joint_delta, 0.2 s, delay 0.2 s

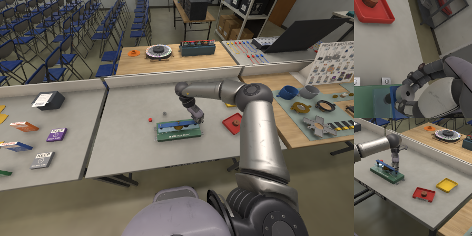R joints 103 26 54 79 110 100 1, 475 -169 903, 0 0 -100, -72 -69 0, 18, tips 12 23 104, 20 53 105, 5 54 105, -8 36 47. Torso joints 789. Base. Head -8 55. Camera 123 -11 1451, 57 -8 -82, -14 -99 0

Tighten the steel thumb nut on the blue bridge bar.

R452570543380733454893485t501513496i500497499m500493498r500500500 B500500500 E500499
